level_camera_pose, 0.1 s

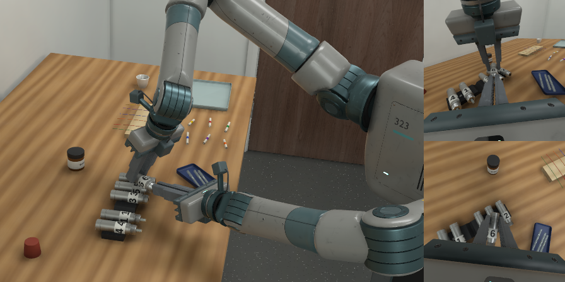R -119 809 1273, -31 91 29, 69 0 73, 24. L -60 810 1216, -70 26 67, 69 0 72, 5. Camera 876, 4 48 87, 100 -8 0
R470702568469591529569500573024 L485702554430526567569500572005

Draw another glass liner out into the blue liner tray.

R470702568469591529569500573000 L486702553430526567569500572000
